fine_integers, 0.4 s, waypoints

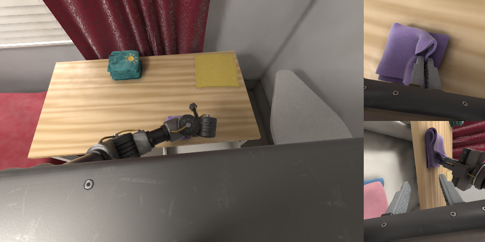R 213 -83 906, 88 22 -41, 39 13 91, 53. L 404 -51 889, 41 32 -85, 7 -95 -32, 5. Base. Camera 109 -6 1616, 40 -4 -91, -9 -100 0
21309,-8336,90606,13116,17471,11009,5337,40363,-5125,88874,-27441,20,-6111,471,0,0,0

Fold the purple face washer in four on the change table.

21312,-8331,90604,13113,17472,11010,5337,40299,-5376,88560,-27545,0,-6122,1975,11,-4,0
